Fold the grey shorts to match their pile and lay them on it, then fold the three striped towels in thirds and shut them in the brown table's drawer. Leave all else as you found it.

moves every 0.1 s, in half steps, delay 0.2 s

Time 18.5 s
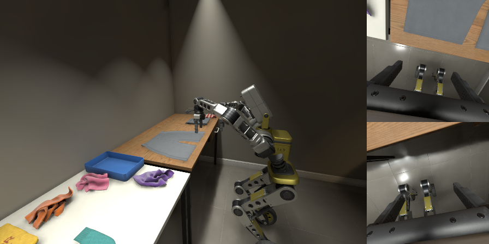C518 R586625581500600500536500593110e642582626 L526603519500600500536500593110e566562460

hold
R498492509501500502500 L499494496501500502500
R496478522501500504500 L497482490501500504500
R492460538504502507500 L496468485502500508500
R485446552505504511500 L492456479505500511500
R484438561506504513500 L493450475506500513500
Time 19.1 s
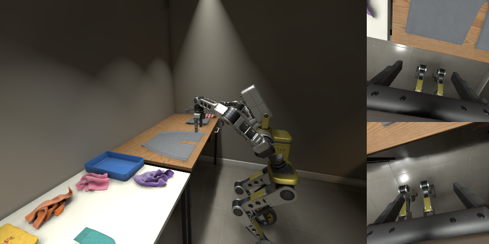C518 R585622584498600501536500593110e643582626 L526601518498600501536500593110e566561459

R486436562506502513500 L493448475506500513500
R485436564506502515500e520488499 L493448475504500513500
R484436563506502515500 L491448474504500513500
R484434563508504512500 L491450475506500513500
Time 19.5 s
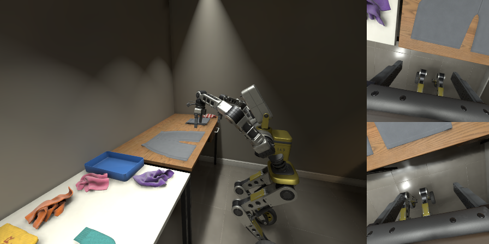C518 R582608598488599505539500592110e647581626 L524590512488599505536500593110e569558454

R484436563508504512500 L491450475506500513500e522486483
R484436563506502513500 L491448474504500513500
R486436562506502513500 L493448475504500513500
R484436563506504513500 L491448475506500513500
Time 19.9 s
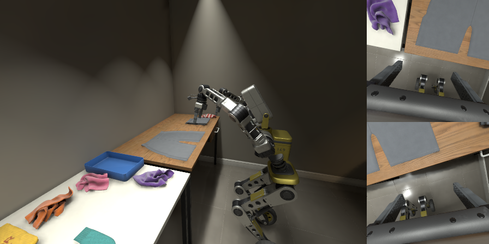C518 R579594612479597510541500591110e649578625 L522579507478597509536500593110e573555450

R484436563508504514500 L493448475506500513500
R486434562508502514500 L493448475504500513500
R486434562506502513500 L493448475504500513500
R486444554505504511500e488472478 L492456477505500511500
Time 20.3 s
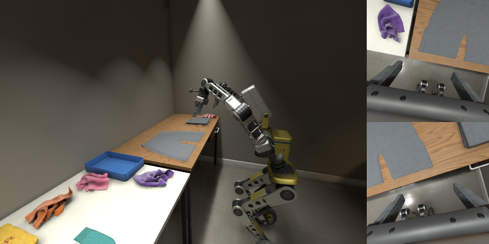C518 R576579626469594515543500590110e648575623 L520567501469594513536500593110e577553447

R488458541505502509500 L493466483505500509500
R494474524504502507500 L497480490502500506500
R497490511 L499492496
hold
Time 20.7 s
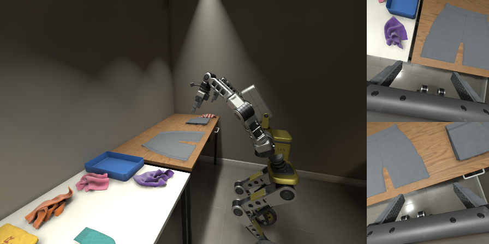C518 R574568636463591518544500590110e645569619 L519558497461591516537499593110e579552446

hold
hold
B504500500
B515500500
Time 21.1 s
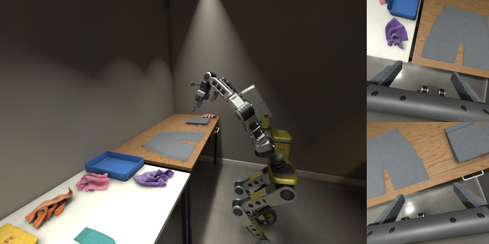C518 R573568637462591519544500590110e645569618 L519558497461591516536500593110e579552446

B529500500
B542500500
B552500500
B558500500
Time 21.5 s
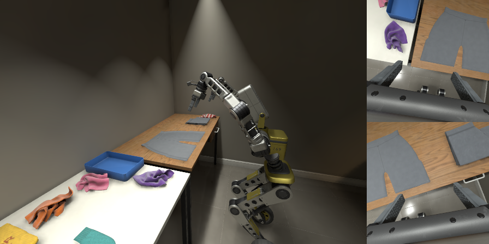C518 R566567640462590519545500590110e639569621 L511558500461591515536500593110e573552448

B559500500
B556500500
B550500500
B541500500
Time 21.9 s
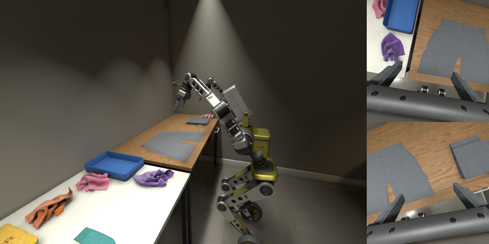C518 R539568650462591519545500590110e611569632 L485558510461591515536500593110e545552459

B529500500
B514500500
hold
hold
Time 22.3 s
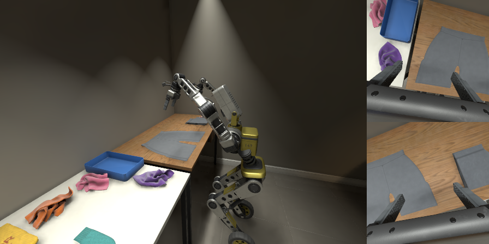C518 R526568655462591519545500590110e599569636 L472558515461591515536500593110e533552464

hold
hold
hold
hold
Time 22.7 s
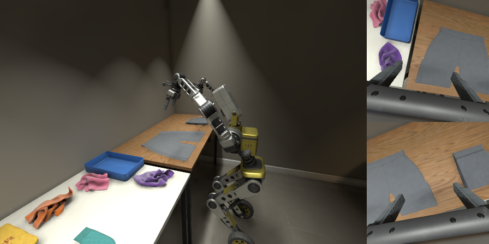C518 R527568655462591519545500590110e599569637 L473558515461591515536500593110e533552464

B501500502
B509500511
B522501528
R494502500 B536501545
R491502498 L493504498 B545502556
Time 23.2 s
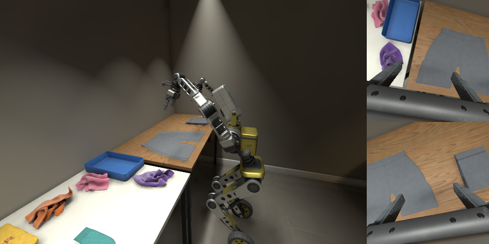C518 R522567654461590518542500591110e596569637 L471557512460591515534500594110e532552463

B548503560
R498500499 L501500498 B545503558
B538502549
B527501535
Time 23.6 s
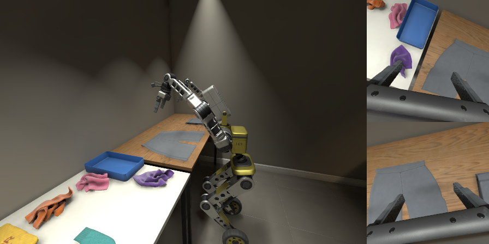C518 R481568643459591511526500596110e560569639 L455558495459591508518500598110e525552458

R505500503 L503498503 B512500516
R507498504 L503498503
hold
hold
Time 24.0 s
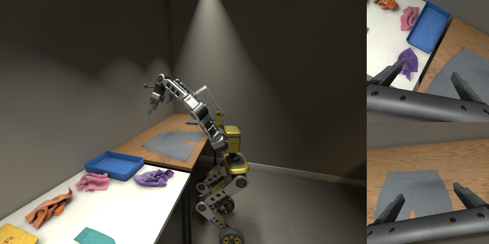C518 R462568635459591508518500598110e536569637 L449558485459591504509500600110e521552453

hold
hold
hold
R506510486499498498460 L498506494500498500460
R514522467501494496460 L498512486499496498460
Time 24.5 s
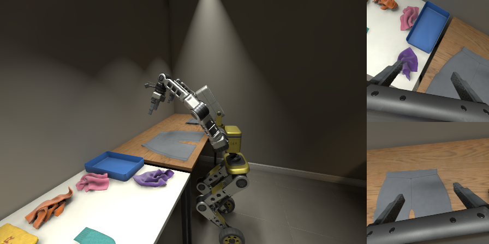C518 R463568636458591508518500598110e537569637 L450558486458591504510500600110e521552453

R521532449500490494460 L498516478501494498460
R526542437500490494478 L498522471501492498481
R528546430500488492500 L498524469501490498500
R530546429500488492500 L496524470499490498500
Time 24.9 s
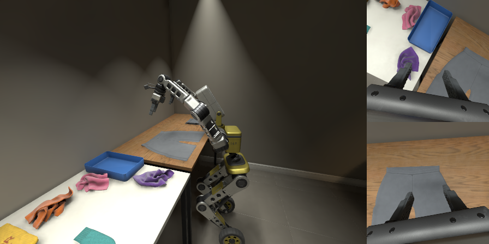C518 R466572629460592506514499599066e538571640 L449560483459591503507500600066e521552451

R530546429500488492500 L496524470499490498500
R528546430500488492500 L498524469501490496500
R528544430500486492500e501502502 L498524469501492496500e495518474
R528546430498486492500 L498526469501492498500
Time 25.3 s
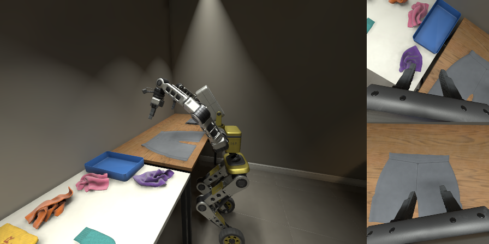C518 R472582614465594504506498600053e539575643 L448565476460592500499499600053e522554446

R530546429498488492500 L498524469499490498500
R531546431500488492500 L496522470499490498500
R529544432500488492500 L496524470501490498500
R528544430500488492500 L496526470501490496500
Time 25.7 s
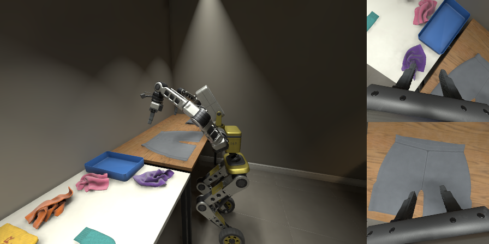C518 R478592598470595500496498600053e538575643 L448571470463593498492499600053e522558440

R528546430500488492500e483490482 L498524469501490496500
R528546430500488492500 L498524469499492498500
R530544429500488492500 L498524469499492498500
R528544430500488492500 L496524470501490498500
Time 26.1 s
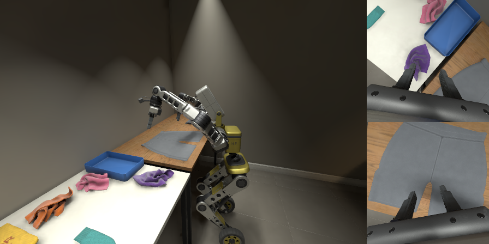C518 R484602582476597498487499599053e534574640 L447576463465594496485499599053e522560437

R524544431500488492500 L496524470501490498500
R521542426500490492500e464488458 L498524469501490498500
R514538423500492494500e463484448 L498524469499490496500
R508536423500492494500e459486441 L496524470499492496500e493520483
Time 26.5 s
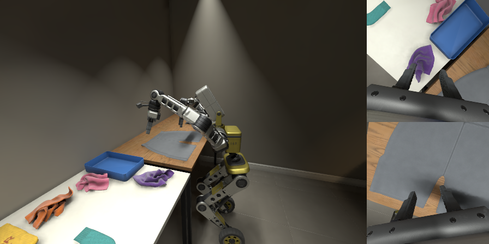C518 R490612567482598497478499598053e527573634 L446581456467594494478498597053e522563433

R505536422500492494500e458490437 L496524470501492498500
R507536421502494493500e458494431 L498526469501490498500
R507534421502494493500e461498428 L498524469499490498500
R507536421500494494500e465500427 L496522472499490498500
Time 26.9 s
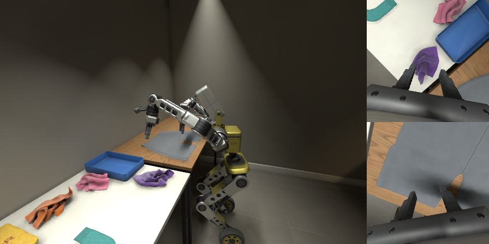C518 R493622548488599497471500596053e516569617 L445588449470595492470499595053e521568428

R507536421501494496500 L498524469501490496500
R508536423501492496500 L498524469501492496500
R507536421500492494500 L498524469501492498500
R507534421502494493500 L496524472499490498500
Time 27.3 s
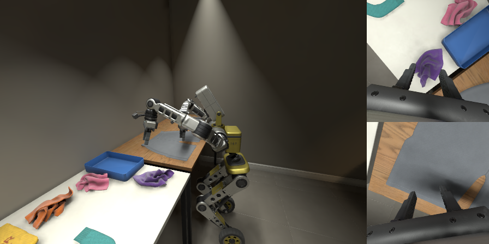C518 R494629530493600498467499594053e508570600 L445593442473596490463499593053e521570426

R507534421503494495500 L496524470499490498500
R506534426501494496500e489518422 L498524471501490498500
R506528438501494496500e496514439 L499520475501492498500
R505520457499496496500 L500514484499496498500
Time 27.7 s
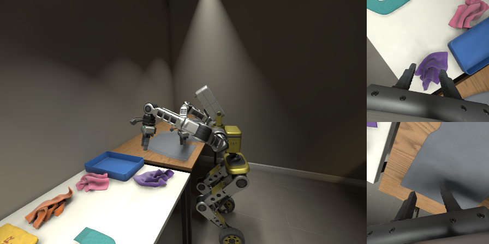C518 R495636515497600500463499593053e504574587 L444597436475596489457500590053e521572424

R502510479499498498500 L498506492
hold
hold
hold
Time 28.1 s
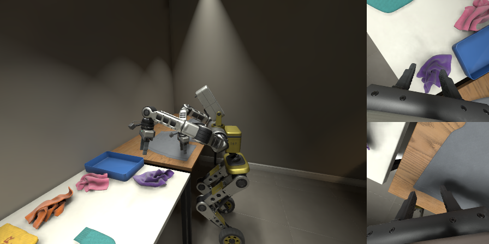C518 R496641505500600500460500592053e503576576 L443601433477597488454500589053e521574423

hold
R498510499
R495520497
R495532497
R495538497
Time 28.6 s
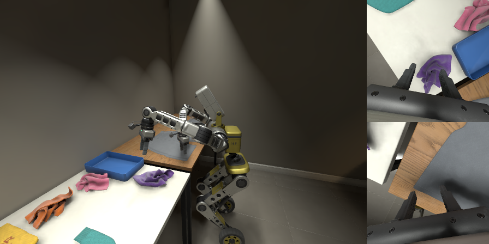C518 R496642505500600500460500592053e503578576 L443601433477597488454500589053e521574423

R493542498
R493542496
R495534497
R497524497
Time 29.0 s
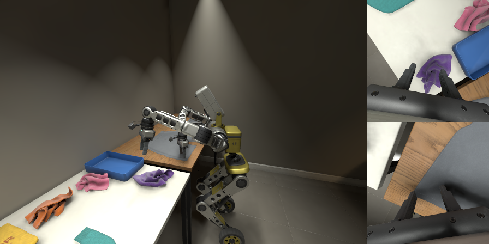C518 R495650504500600500460500592053e501581575 L443601433477597488454500589053e521574423

R498512499
hold
R500500500
hold
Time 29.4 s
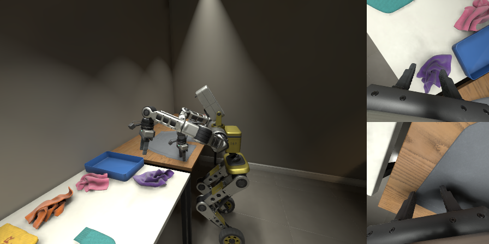C518 R494655504500600500460500592053e500584574 L443601433477597488454500589053e521574423

hold
R500502500
R500504500
R500504500
R500504500
R500506500 L500500500
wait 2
R500506500500500500490
R500506500500500500490
R500504500498500501490
R500504500498500499490
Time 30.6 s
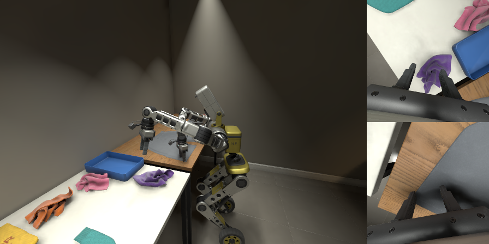C518 R494655504499600500460500592043e500584574 L444601433477597488454500589053e521574423

R502506499499500498490
R501506498500500500490
R501506498500500500490
R501506498499500498490
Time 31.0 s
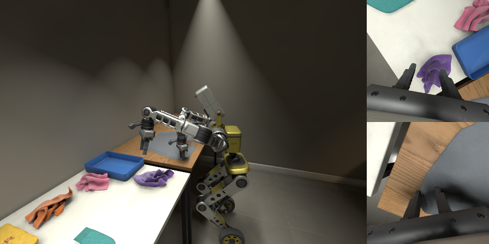C518 R494655504500600500460500592030e500584574 L444601433477597488454500589053e521574423

R502506499499500498490
R502506499500500500493
R502506499500500500494
hold
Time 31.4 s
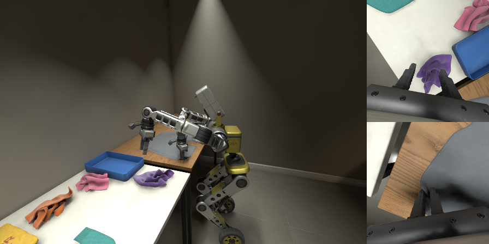C518 R494655504500600500460500592011e500584574 L444601433477597488454500589053e521574423

hold
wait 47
R501498502
R497486505
R494472510498498499500
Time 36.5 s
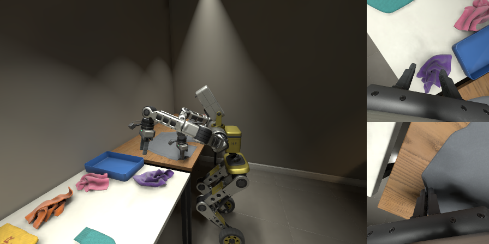C518 R494655504500600500460500592004e500584574 L444601433477597488454500589053e521574423

R491460513
R488460518
R483462521
R479464522
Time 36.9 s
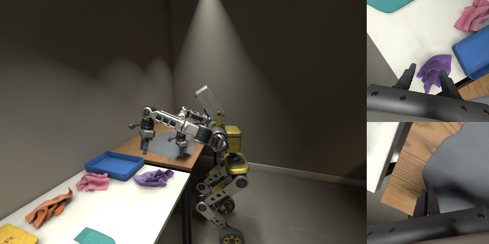C518 R492649506500600499459501591004e500582577 L444601433477597488454500589053e521574423

R478466525
R478466525
R479468522 L500500500500498500500
R483474519
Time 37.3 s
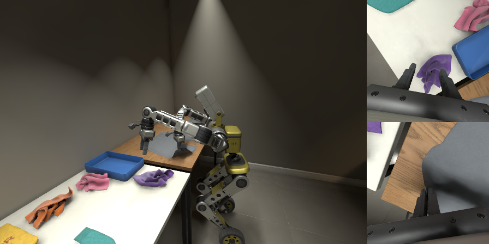C518 R488641512500600499459501591004e501579582 L444601433477597488454500589053e521574423

R487480514 L500500500500500500500
R493490506
hold
hold
